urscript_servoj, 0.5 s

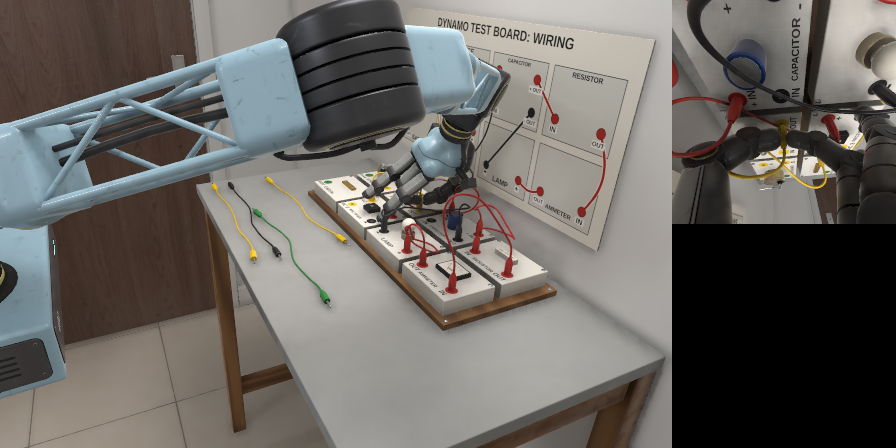R joints 36 71 72 79 134 -65 40, 843 112 67, -4 39 -92, -98 14 10, 3, tips 0 -15 158, 30 95 176, 0 12 162, -30 108 171. Torso joints 479. Camera 241 -652 503, 42 79 -46, 89 -46 0
servoj([0.6208, 1.2372, 1.2527, 1.3821, 2.3445, -1.1401, 0.7008])
rq_move(249)
set_thumb([0.000, -0.015, 0.158])
set_index([0.030, 0.095, 0.176])
set_middle([0.000, 0.012, 0.162])
set_ring([-0.030, 0.108, 0.171])
set_torso([0.479])

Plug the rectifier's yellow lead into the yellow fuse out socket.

servoj([0.6185, 1.2456, 1.2457, 1.3822, 2.3398, -1.1354, 0.6995])
rq_move(255)
set_thumb([0.000, 0.009, 0.140])
set_middle([0.000, -0.027, 0.129])
set_ring([-0.030, 0.108, 0.170])
